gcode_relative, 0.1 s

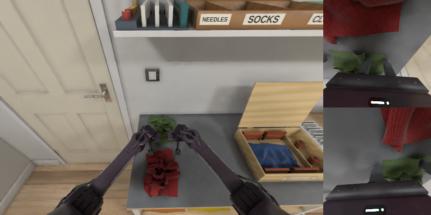R 634 -90 822, 42 0 -91, 0 100 0, 0. L 633 63 818, 42 0 -91, -1 100 0, 36. Base. Head 0 42. Camera 140 0 1547, 74 0 -67, 0 -100 0

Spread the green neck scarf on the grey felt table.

G4 P0
